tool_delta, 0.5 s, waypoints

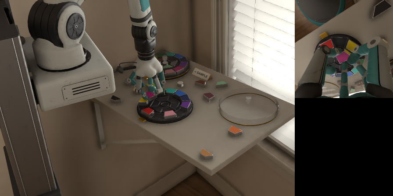R -63 891 1459, 0 100 0, 65 0 76, 28, tips 0 -23 146, 26 -9 108, 12 18 146, -11 18 146, -25 -9 108. Base. Camera 956, -4 53 85, 100 8 0

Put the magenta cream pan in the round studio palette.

R428512500500500616485t500508496i500500501m498494498r502494498l500500501 B500500500
